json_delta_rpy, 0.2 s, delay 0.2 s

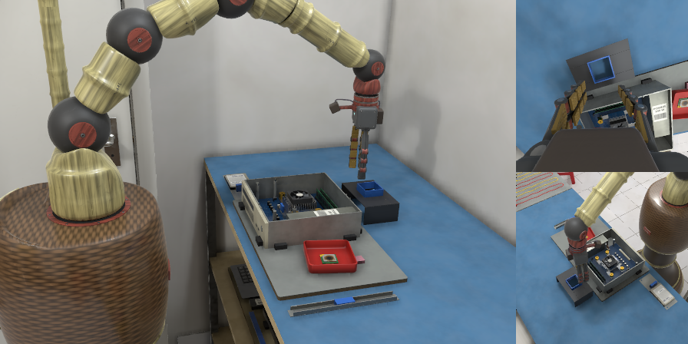R 737 137 132, -1 0 -100, -22 -97 0, 68. Camera 184 -1145 686, 19 90 -39, 98 -20 1

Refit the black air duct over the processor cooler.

{"arm": {"position": {"x": 5.5, "y": -0.9, "z": -10.1}, "rotation": {"roll": -0.1, "pitch": 0.1, "yaw": 2.7}}}
